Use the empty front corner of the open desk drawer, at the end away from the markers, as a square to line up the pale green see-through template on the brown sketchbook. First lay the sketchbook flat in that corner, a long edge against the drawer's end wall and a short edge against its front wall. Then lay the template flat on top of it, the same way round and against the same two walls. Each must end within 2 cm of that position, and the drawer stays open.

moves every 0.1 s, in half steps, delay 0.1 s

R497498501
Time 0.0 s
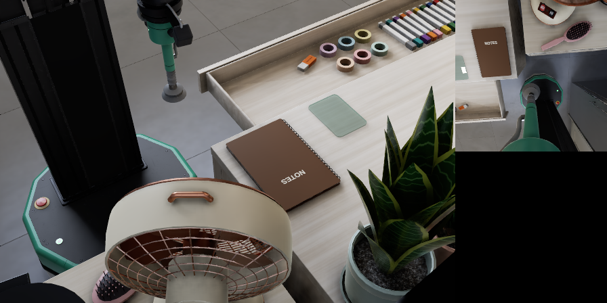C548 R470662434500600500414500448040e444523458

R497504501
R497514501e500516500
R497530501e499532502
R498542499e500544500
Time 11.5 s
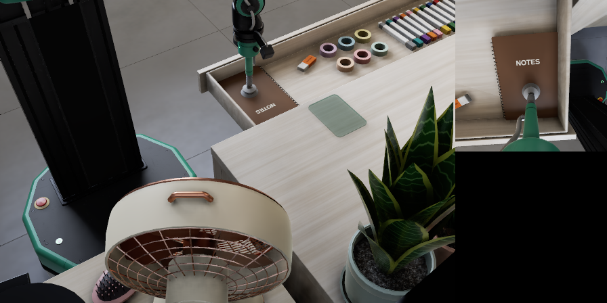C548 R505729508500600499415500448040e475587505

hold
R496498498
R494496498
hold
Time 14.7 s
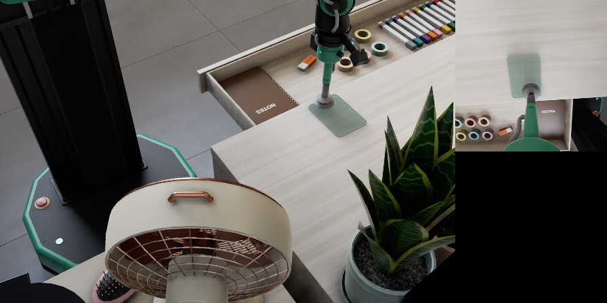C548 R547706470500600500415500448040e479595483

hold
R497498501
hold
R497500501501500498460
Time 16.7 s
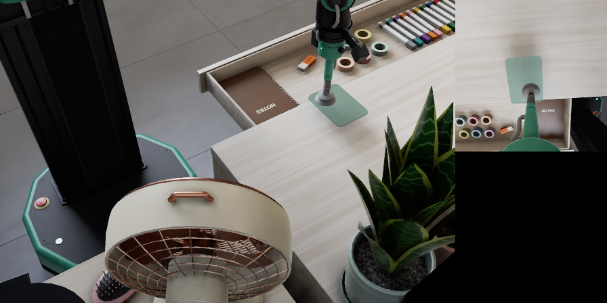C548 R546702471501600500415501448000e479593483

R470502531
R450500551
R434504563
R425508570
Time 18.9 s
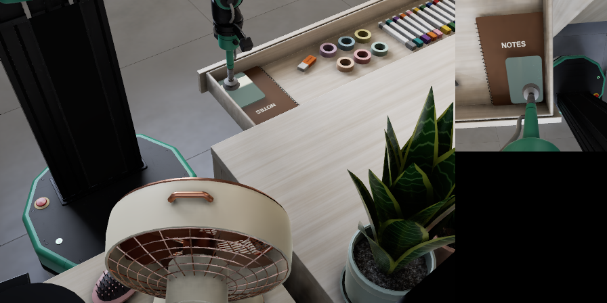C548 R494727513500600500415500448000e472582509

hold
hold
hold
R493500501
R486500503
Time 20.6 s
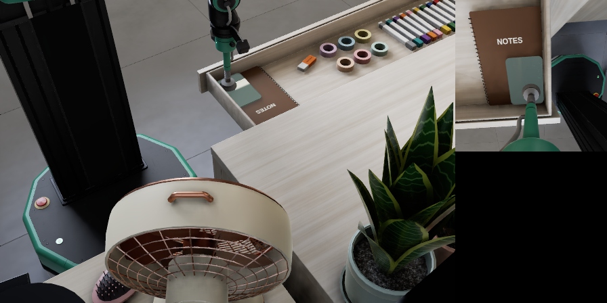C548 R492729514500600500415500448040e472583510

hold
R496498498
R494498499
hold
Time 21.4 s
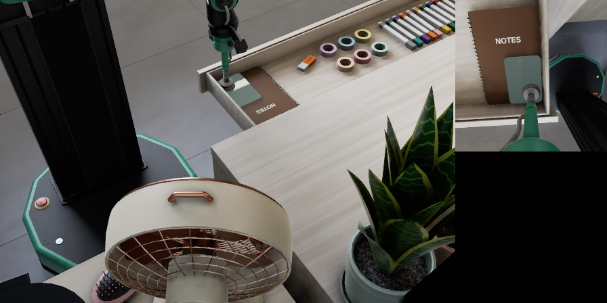C548 R491727514500600500415500448040e471582510

R504440502
R506424502
R512414507
R515414511
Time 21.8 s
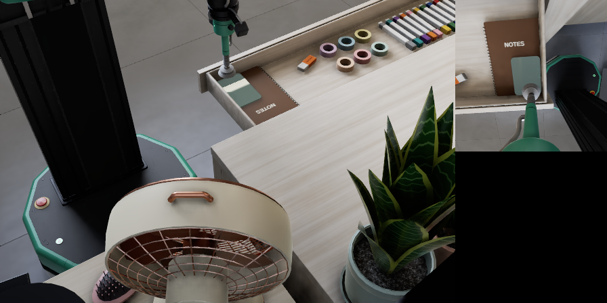C548 R492713514500600500415500448040e468568510

R519424512
R519440510
R516456509
R510470507
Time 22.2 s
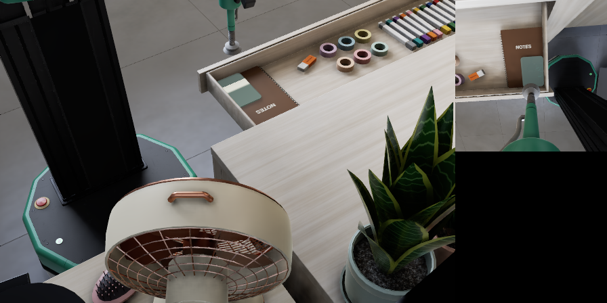C548 R496699517500600500415500448040e464558511

R506484502
hold
hold
hold
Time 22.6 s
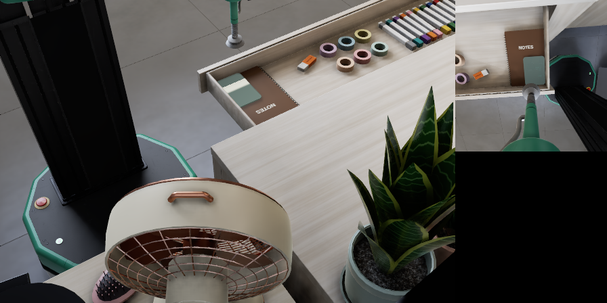C548 R497698518500600500415500448040e464557511

hold
hold
hold
R500498500
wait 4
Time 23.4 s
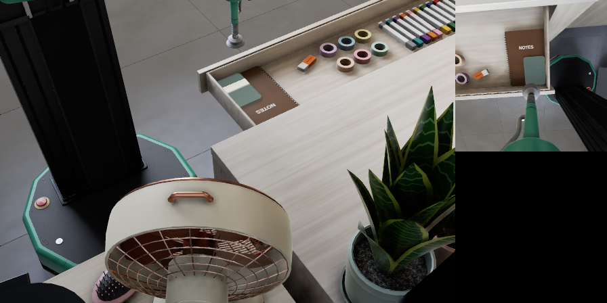C548 R497698518500600500415500448040e464557511

hold
hold
hold
hold
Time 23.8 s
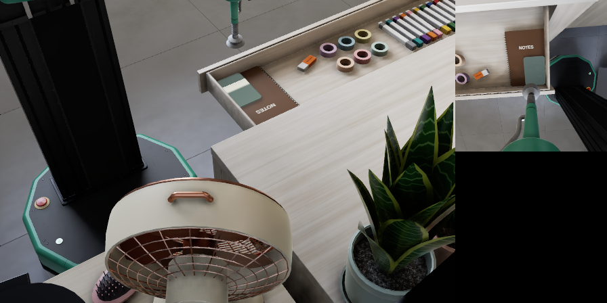C548 R497698518500600500415500448040e464557511

hold
hold
hold
hold
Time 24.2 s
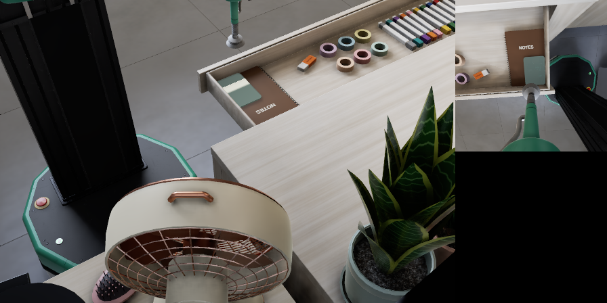C548 R497698518500600500415500448040e464557511

done
